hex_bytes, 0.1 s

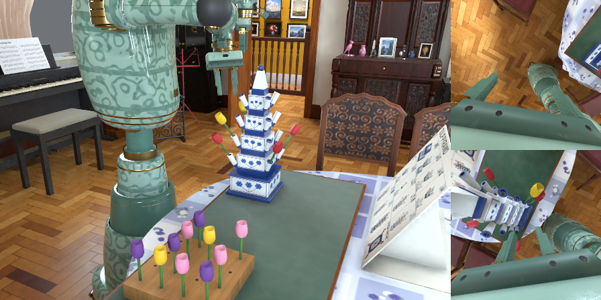R 8 238 1192, 11 95 -29, -97 5 -22, 39. L 76 146 1628, 0 100 0, -14 0 -99, 110. Base. Camera 568, 0 34 94, 100 -1 0

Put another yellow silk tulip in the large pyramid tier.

8EE87E84E7F17A58BEA4B800800800800800800000800800800
